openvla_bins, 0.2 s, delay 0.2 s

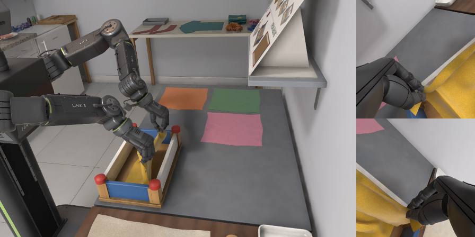R -102 123 904, 7 85 52, 98 5 -21, 0, tips 13 33 105, 18 44 106, 4 42 104, -11 38 102, -23 40 92. L -64 43 1063, 6 85 52, -98 -6 21, 0, tips 14 -31 104, 19 -42 106, 2 -37 105, -11 -38 103, -24 -40 92. Base. Camera 713, -7 -85 -52

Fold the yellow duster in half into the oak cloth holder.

129 130 128 128 128 128 0 128 128 128 128 128 128 128 128 128 128 128 128 128 128 128 130 130 128 128 128 128 0 128 128 128 128 128 128 128 128 128 128 128 128 128 128 128 128 128 128
